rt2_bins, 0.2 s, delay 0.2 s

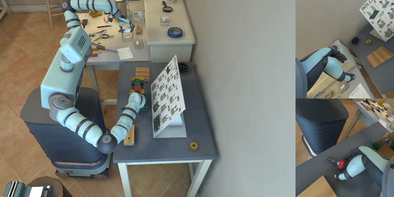R 430 -118 21, -12 -36 -93, -35 89 -30, 33, tips 13 8 105, 13 70 105, 5 37 63. L 396 392 293, 0 1 -100, -98 -18 0, 48, tips 13 -9 104, 17 -69 106, 4 -70 105. Base. Camera 585 -910 1113, -3 66 -75, 100 4 0

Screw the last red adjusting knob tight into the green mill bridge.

0 128 128 128 128 128 128 181 128 130 128 128 126 128 128 128 128 128 128 128 128 128 128 102 128 128 128 128 128 128 128 128 128 128 128 128
